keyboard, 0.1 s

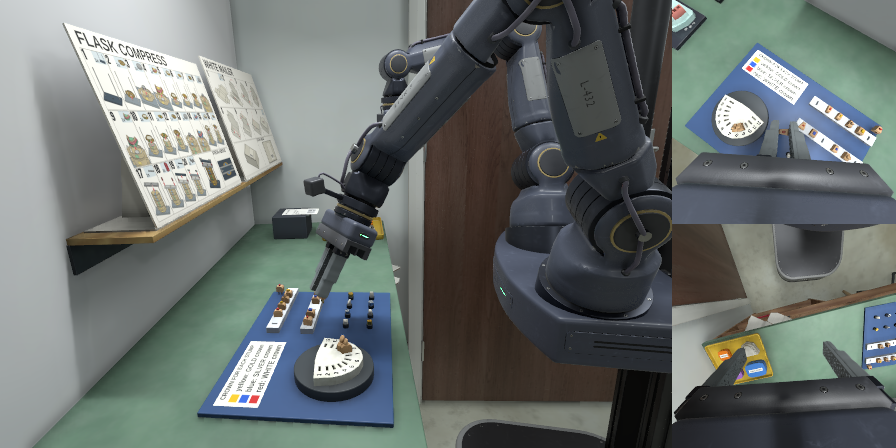R 150 109 1000, 0 100 0, -23 0 -97, 110. L -38 263 567, -46 87 -20, -41 0 91, 14. Camera 368, -1 27 96, 100 5 0

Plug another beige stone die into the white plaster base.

L> d3 s8 e7 x14
